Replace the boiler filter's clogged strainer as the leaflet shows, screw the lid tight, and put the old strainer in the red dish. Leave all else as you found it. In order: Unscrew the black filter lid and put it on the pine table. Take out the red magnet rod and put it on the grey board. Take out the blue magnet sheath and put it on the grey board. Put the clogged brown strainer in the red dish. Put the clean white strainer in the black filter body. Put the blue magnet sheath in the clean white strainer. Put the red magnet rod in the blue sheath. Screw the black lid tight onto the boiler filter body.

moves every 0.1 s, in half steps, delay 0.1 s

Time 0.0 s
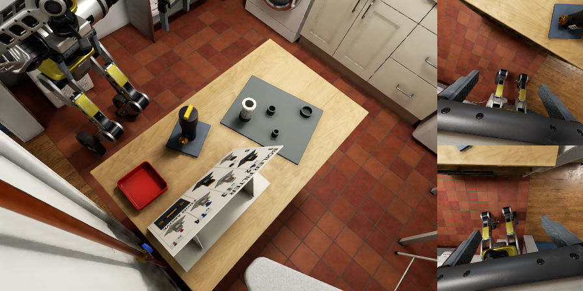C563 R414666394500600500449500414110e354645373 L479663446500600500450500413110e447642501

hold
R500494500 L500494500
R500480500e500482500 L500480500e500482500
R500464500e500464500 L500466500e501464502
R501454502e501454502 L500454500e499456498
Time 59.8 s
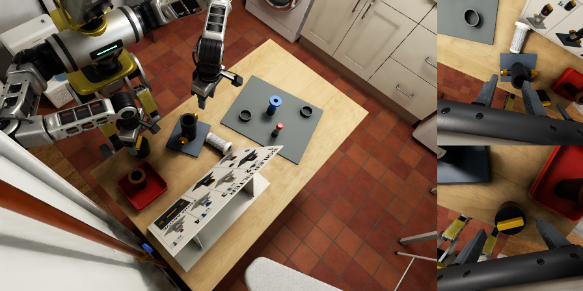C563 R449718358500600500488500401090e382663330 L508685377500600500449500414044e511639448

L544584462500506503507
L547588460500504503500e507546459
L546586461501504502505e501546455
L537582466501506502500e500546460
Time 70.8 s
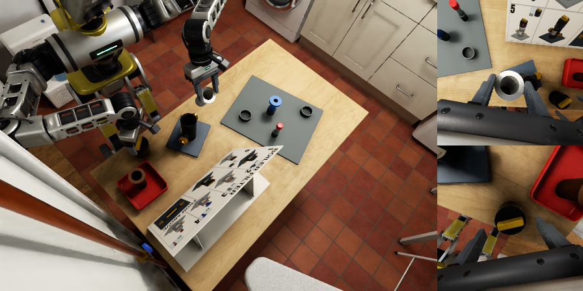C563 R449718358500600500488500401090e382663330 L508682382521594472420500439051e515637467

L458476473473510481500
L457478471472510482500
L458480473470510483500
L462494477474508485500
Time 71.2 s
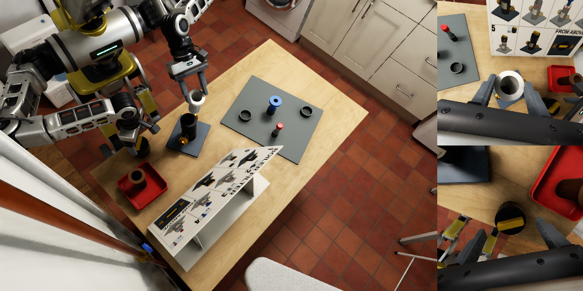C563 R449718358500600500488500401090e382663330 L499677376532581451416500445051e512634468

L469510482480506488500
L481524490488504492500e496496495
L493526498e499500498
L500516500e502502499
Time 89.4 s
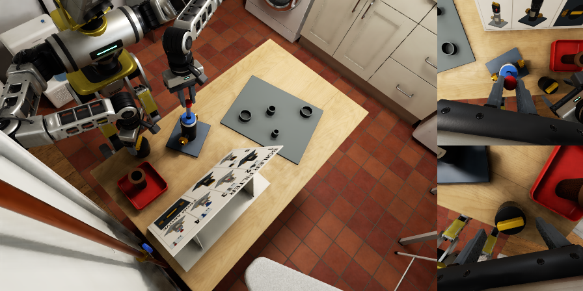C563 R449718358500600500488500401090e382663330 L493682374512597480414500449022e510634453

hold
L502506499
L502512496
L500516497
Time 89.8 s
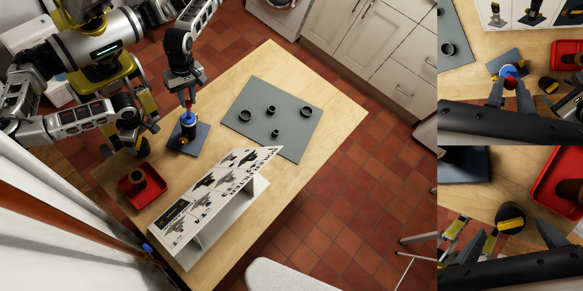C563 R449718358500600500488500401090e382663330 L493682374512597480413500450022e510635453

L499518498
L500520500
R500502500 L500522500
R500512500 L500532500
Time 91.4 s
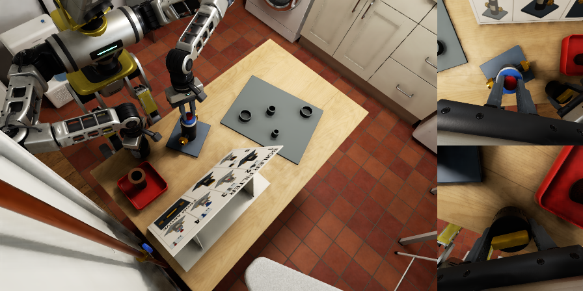C563 R449731357500600500488500401065e383670329 L493700374512597479413500450022e513640452

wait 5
L500502500500500500522
hold
hold
hold
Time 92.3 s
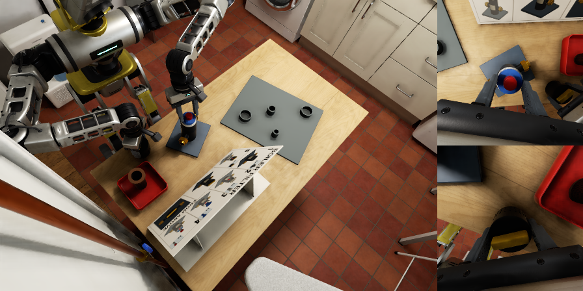C563 R449731357500600500488500401065e383670329 L493701374512597479413500450044e513640452

R500494500 L500494500
R501482502 L500484500
R508464503500502500500 L503468500
R522444507500504500500 L508454503501498502500
R539428514500506500500 L522454510503494503510
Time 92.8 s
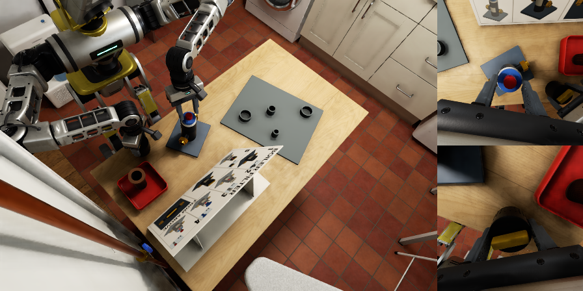C563 R450727358500600500487500401065e383668329 L493697374512597479413500450044e513639452

R552422521500508500500 L544464520505492503500
R562420523500510500500 L564478529508488503512e511502528
R565420524500510500500 L582486535510486505500e514506532
R563420525500510500500 L589488540508484506513e516512531
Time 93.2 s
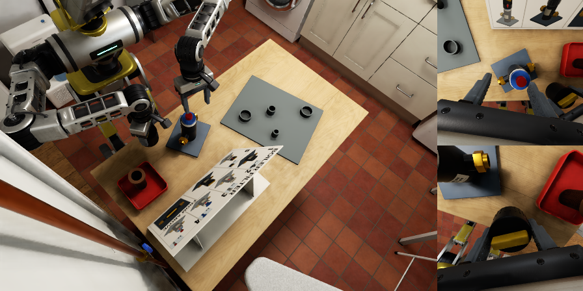C563 R460711362500600500481500402065e393660334 L502689378511598484417500445067e514639456

R563422525500510500500 L593488541509482508500e515516527
R556430523500508500500 L593488541511482507512e513514521
R547442518499508498500 L592488540511484507500e509512513
R534456513499506498500 L589488540509484508512
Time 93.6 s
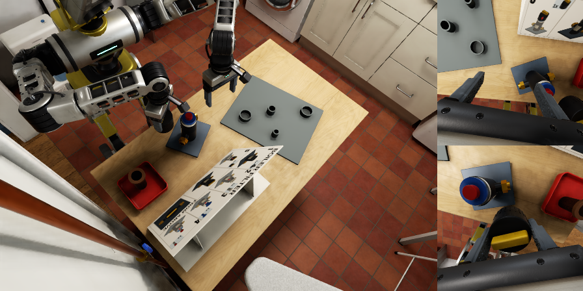C563 R473695367500600501475501403065e406652344 L522686387507599492424500435092e517642462

R526470509500504500500 L588488538509484508500
R534482513500506500500 L575492533508486506506
R551490520500508500500 L558500524505490503500
R559500523500510500500 L537510516504492502500
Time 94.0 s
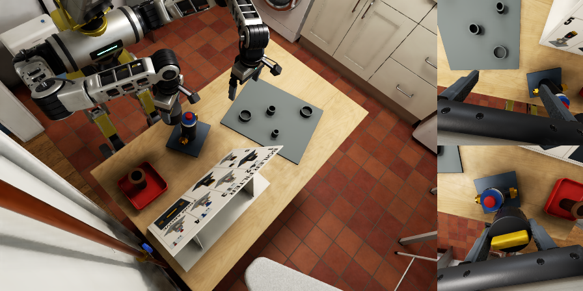C563 R481687370500600500470500405065e413649351 L540684395501600498432499427110e519645463

R555510521499508498500 L519518507
R539518514499506498500 L507516502
R519524507 L501510502
R507520502
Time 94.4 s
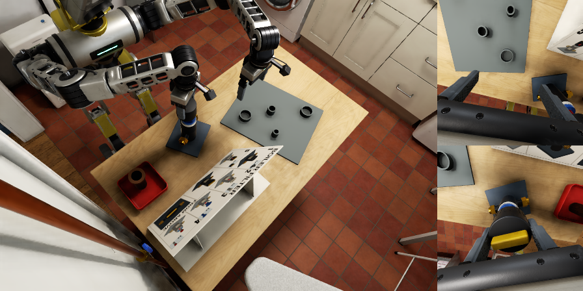C563 R492689374500600500465500406065e423651361 L545687397500600500434500425110e520646463

L499500498
hold
R500500500
hold
R500506500
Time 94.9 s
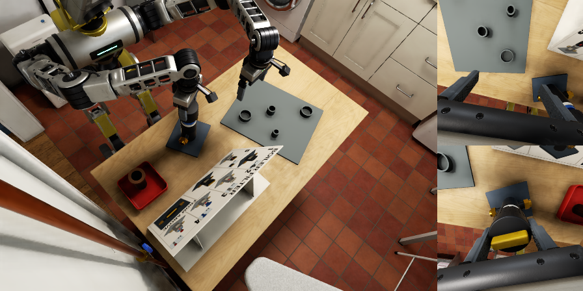C563 R493692374500600500464500407065e423652360 L545687397500600500434500425110e520647463

R500514500
R499522498
R499528498
R500528500e496506493
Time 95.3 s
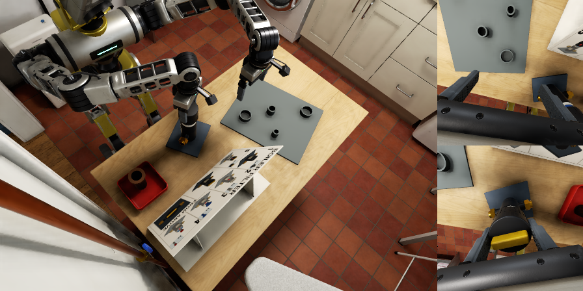C563 R493695374500600500464500407065e423653359 L545687397500600500434500425110e520647463

R500526500
R500520500
R500516500
R500510500
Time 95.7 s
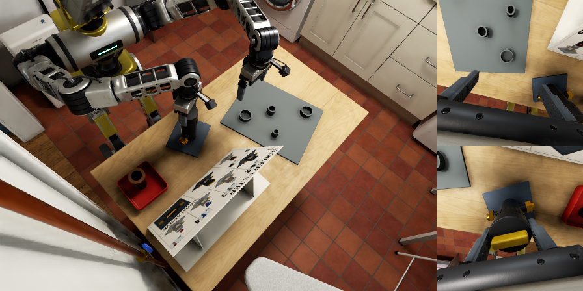C563 R493700374500600500464500407065e423655358 L545687397500600500434500425110e520647463

hold
hold
R500506500498546501500
R500506500498592501500
R500506500500610500500
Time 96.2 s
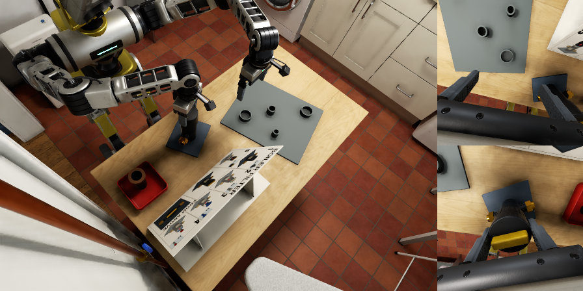C563 R493701374500600500453500412065e423655358 L545687397500600500434500425110e520647463

R500506500500612500500
R500506500500614500500
R500506500500612500500e498484507
R500506500500612500500
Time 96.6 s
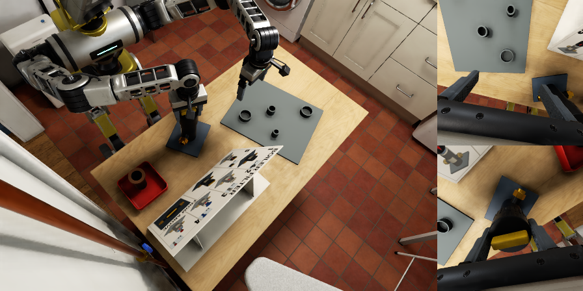C563 R493701374500600500403500474065e422653358 L545687397500600500434500425110e520647463

R500506500500612500500
R500506500500612500500
R500506500500612500500
R500506500500614500500
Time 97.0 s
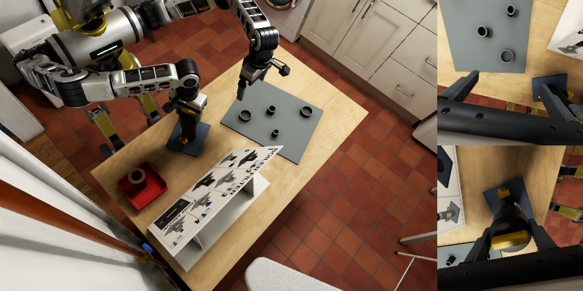C563 R493701374500600500415500553065e422650360 L545687397500600500434500425110e520647463

R500506500500614500500e498482510
R500506500500612500500
R500506500500612500500
R500506500500612500500
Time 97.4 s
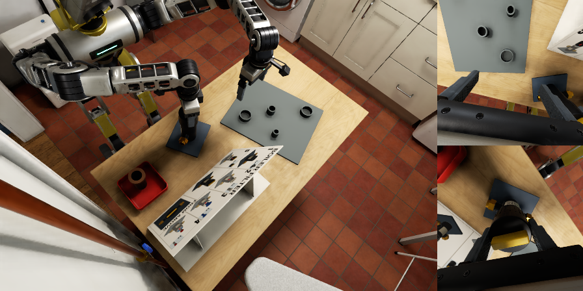C563 R492701374500600500482500598065e421646362 L545687397500600500434500425110e520646463

R500506500500612500500e497482515
R500506500500612500500
R500506500500612500500
R500506500500612500500
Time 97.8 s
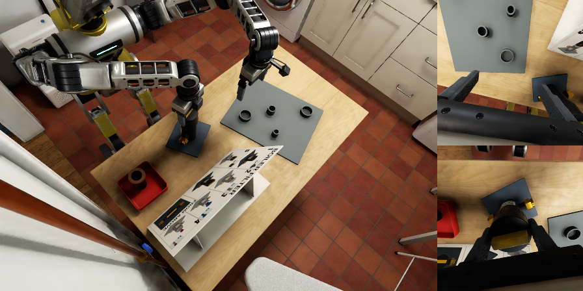C563 R492701374500600500560500580065e421643365 L545687397500600500434500424110e520647463

R500506500500614500500
R500506500500614500500
R500506500500612500500e499492508
R500506500500612500500e499500498
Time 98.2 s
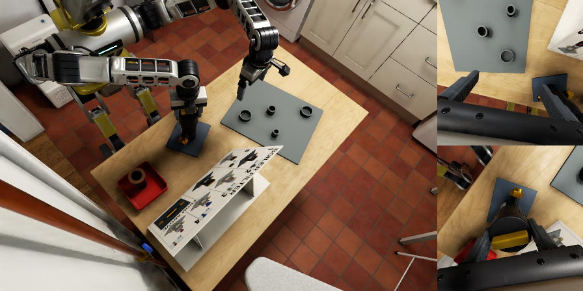C563 R493701374500600500599500510065e421640368 L545687397500600500434500425110e520646463

R500506500500612500500
R500506500500612500500
R500506500500604500514
R500506500500566500512
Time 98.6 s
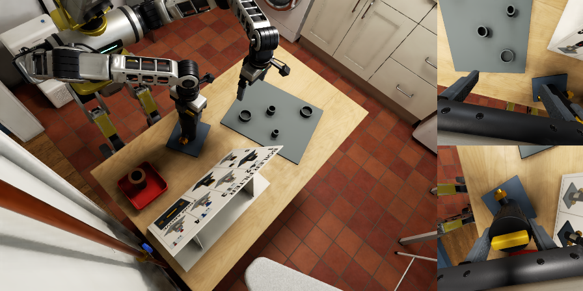C563 R493701374500600500575500434065e421639370 L545687397500600500434500425110e520646463

R500506500500526500500
hold
hold
hold
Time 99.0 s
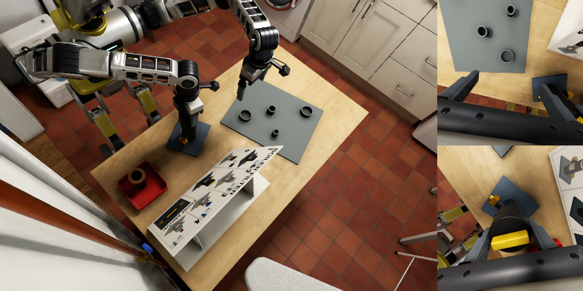C563 R493701374500600500552500415067e421637371 L545687397500600500434500425110e520646463

R500500500500492500500
R500498500500456500500
R500498500500418500500
R500500500500398500500 L500500500
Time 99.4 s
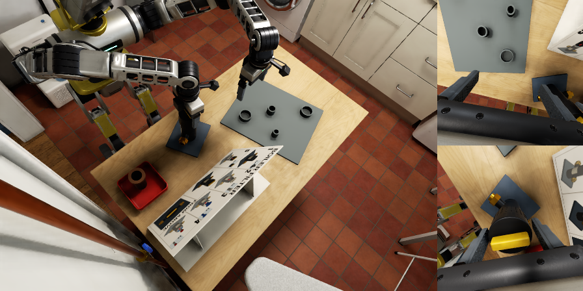C563 R493702374500600500564500423077e421638370 L545687397500600500434500425110e520646463

R500500500500394500500
R500500500499394498500
R500500500500394500500
R500500500500392500500
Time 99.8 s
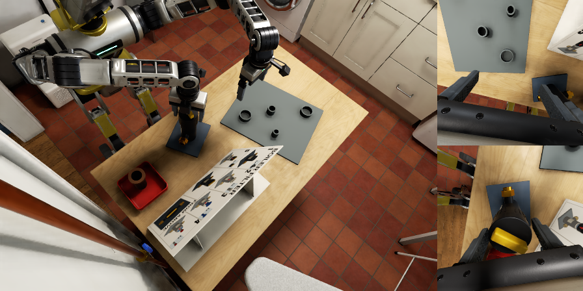C563 R493702374500600500599500489077e421641366 L545687397500600500434500425110e520646463

R502500499500394500500
R500500500500394500500
R500500500500394500500
R500500500500394500500
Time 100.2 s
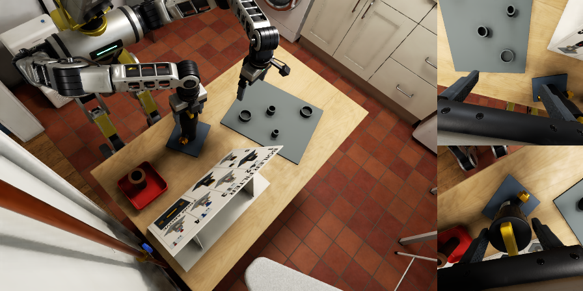C563 R493702374500600500578500563077e421645363 L545687397500600500434500425110e520646463

R500500500500394500500
R500500500500394500500
R500500500500392500500e500510494
R500500500500392500500
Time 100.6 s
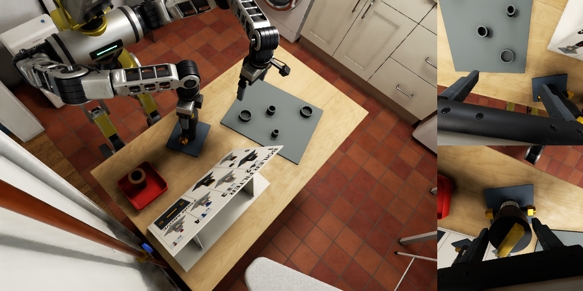C563 R493702374500600500510500599077e422649360 L545687397500600500434500425110e520646463

R500498500500394500500
R500498500500394500500
R500500500500394500500
R500500500500394500500
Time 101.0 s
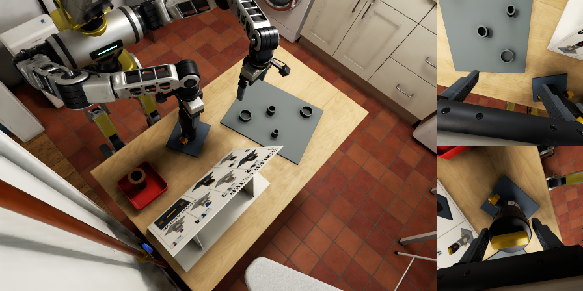C563 R493701374500600500436500577077e422651359 L545687397500600500434500425110e520647463

R500500500500394500500
R500500500500394500500
R500500500500394500500
R500500500500392500500
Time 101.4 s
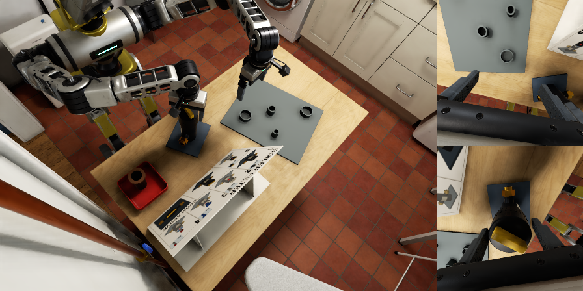C563 R493701374500600500400501509077e423654358 L545687397500600500434500425110e520647463

R500500500500400500500e502504499
R500500500500438500500
R500500500500478500500
hold
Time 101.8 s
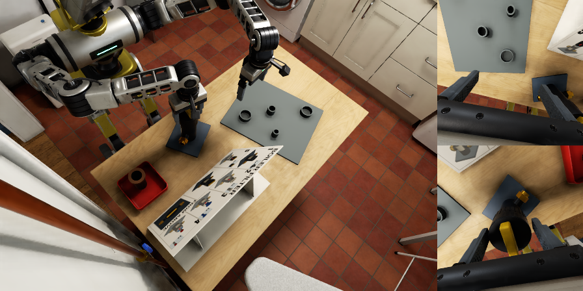C563 R493701374501600500416501446077e423656357 L545687397500600500434500425110e520646463

R500500500498500501460
R500500500498500501460
R500500500500500500460
R500500500500500500490
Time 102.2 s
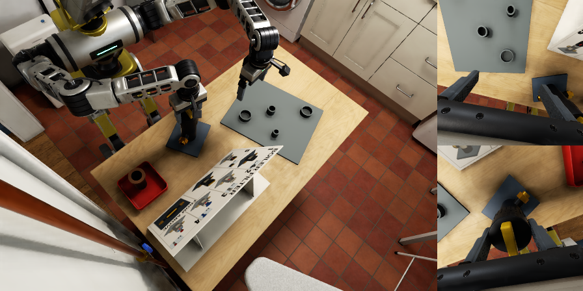C563 R493701374500600500417500444065e423656357 L545687397500600500434500425110e520646463

R500500500500508500490
R500500500500544500490
R500500500500584500500
R500500500500602500500
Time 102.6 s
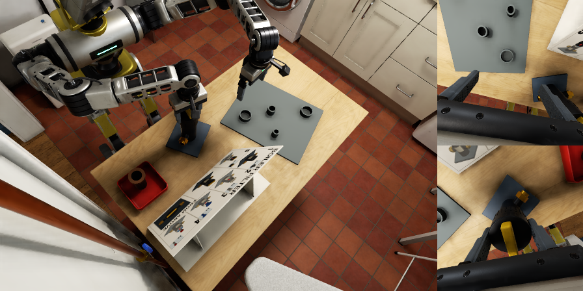C563 R493701374500600500410500456065e423655357 L545687397500600500434500425110e520646463

R500500500500606500500
R500500500500606500500
R500500500500606500500
R500500500500608500500
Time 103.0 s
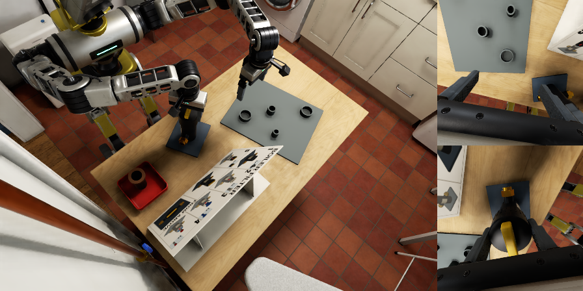C563 R493701374500600500405500531065e423654358 L545687397500600500434500425110e520646463

R500500500500608500500e497482508
R500500500500606500500
R500502500500606500500
R500502500500606500500
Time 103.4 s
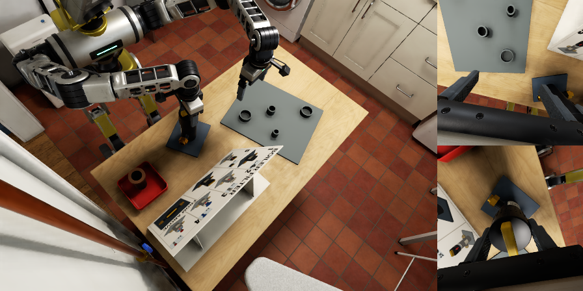C563 R492702374500600500455500589065e422650360 L545687397500600500434500425110e520646463

R500502500500606500500
R500502500500608500500
R500502500500608500500
R500502500500606500500e498480513
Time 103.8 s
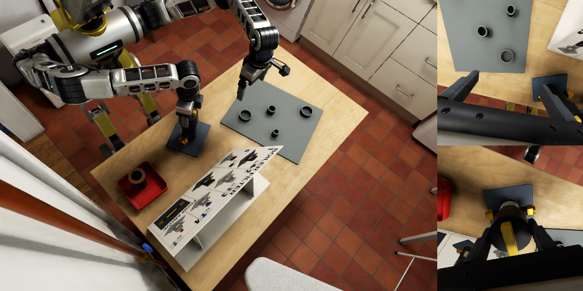C563 R492702374500600500532500595065e422648361 L545687397500600500434500425110e520646463

R500502500500606500500
R500502500500606500500
R500502500500606500500
R500502500500606500500
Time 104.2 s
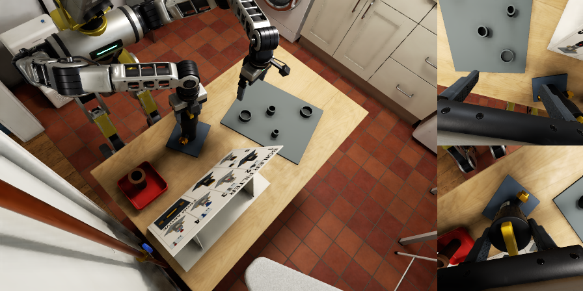C563 R493702374500600500590500544065e421644364 L545687397500600500434500425110e520646463

R500502500500608500500
R500502500500608500500
R500502500500606500500
R500502500500606500500
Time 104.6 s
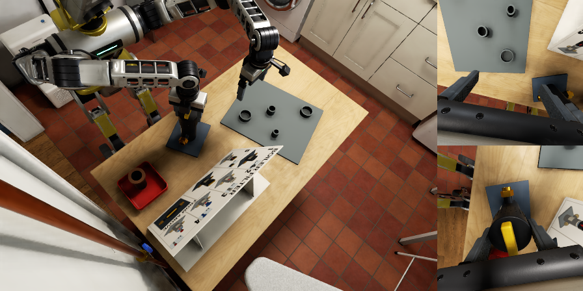C563 R493702374500600500594500466065e421641367 L545687397500600500434500425110e520646463

R500502500500600500514e501482526
R500502500500562500512
R500500500500522500500
hold
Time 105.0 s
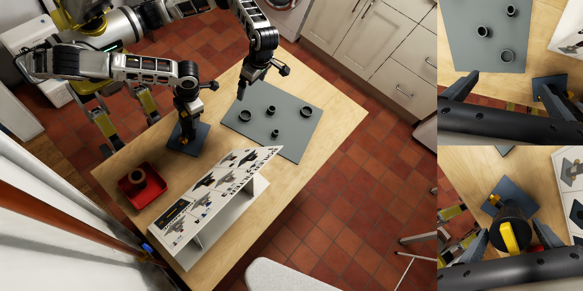C563 R493702374500600500554500416079e421638371 L545687397500600500434500425110e520647463

R499498498500500500500
hold
hold
hold
